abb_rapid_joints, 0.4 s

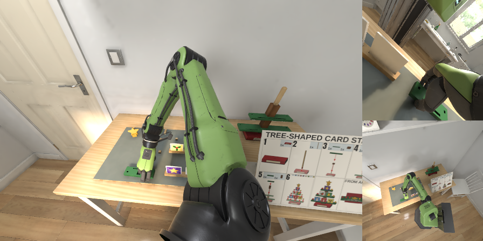R joints -51 132 113 35 28, 368 -248 25, 17 11 -98, -42 91 2, 34, tips 16 22 124, 23 72 125, 6 71 125, -10 41 59. Torso joints 581. Base. Head -60 39. Camera 92 -74 568, 39 -68 -63, -87 -49 0
MoveAbsJ [-51.1,132.2,113.5,34.9,28.0], vmax, fine, tool0;
g_MoveTo 34.5;
Set_thumb [15.5,21.9,124.1];
Set_index [23.3,71.7,124.8];
Set_middle [5.9,71.0,124.9];
Set_ring [-9.8,40.6,59.3];
Set_torso [580.9];
Set_base [0.0,0.0,0.0];
Set_head [-60.3,38.8];

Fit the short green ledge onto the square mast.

MoveAbsJ [-47.9,131.8,109.6,46.5,31.3], vmax, fine, tool0;
g_MoveTo 19.5;
Set_thumb [15.5,37.7,121.2];
Set_index [23.3,64.5,124.0];
Set_middle [5.8,60.9,122.0];
Set_ring [-9.8,41.5,56.3];
Set_base [-0.1,0.0,0.0];
Set_head [-60.2,38.8];
